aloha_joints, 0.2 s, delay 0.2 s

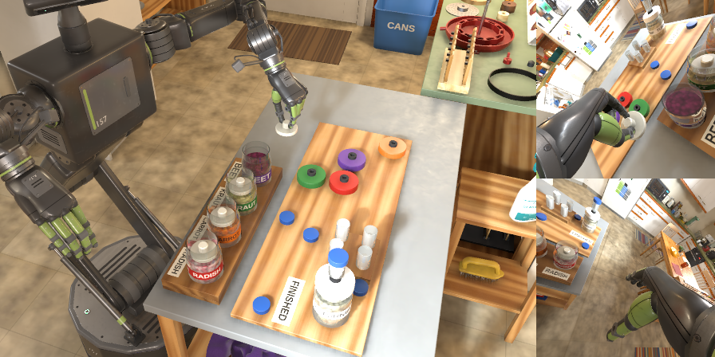R joints 51 83 -10 128 87 -98 39, 358 -351 281, 0 0 -100, 100 0 0, 96, tips 15 -12 123, 21 106 124, 4 106 125, -13 107 122, -28 104 102. L joints 99 79 -90 128 73 -67 41, 426 285 166, 1 1 -100, -98 20 -1, 8, tips 15 -30 124, 16 -62 126, 7 -45 64, -10 -42 56, -22 -41 51. Torso joints 377. Base. Camera 1018 -668 991, -42 61 -68, 83 56 0
[1.736, 1.381, -1.578, 2.231, 1.271, -1.164, 0.718, 0.08, 0.015, -0.030, 0.124, 0.016, -0.062, 0.126, 0.007, -0.045, 0.064, -0.010, -0.042, 0.056, -0.022, -0.041, 0.051, 0.892, 1.440, -0.172, 2.229, 1.518, -1.709, 0.682, 1.00, 0.015, -0.012, 0.123, 0.021, 0.106, 0.124, 0.004, 0.106, 0.125, -0.013, 0.107, 0.122, -0.028, 0.104, 0.102, 0.377, 0.000, 0.000, 0.000]

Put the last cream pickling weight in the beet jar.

[1.817, 1.219, -1.559, 2.293, 1.393, -1.181, 0.688, 0.00, 0.016, -0.042, 0.121, 0.018, -0.051, 0.122, 0.007, -0.045, 0.064, -0.010, -0.042, 0.056, -0.021, -0.040, 0.052, 0.943, 1.451, -0.224, 2.225, 1.527, -1.700, 0.683, 1.00, 0.015, -0.012, 0.123, 0.021, 0.106, 0.124, 0.004, 0.106, 0.125, -0.013, 0.107, 0.122, -0.028, 0.104, 0.102, 0.375, 0.000, 0.000, 0.000]
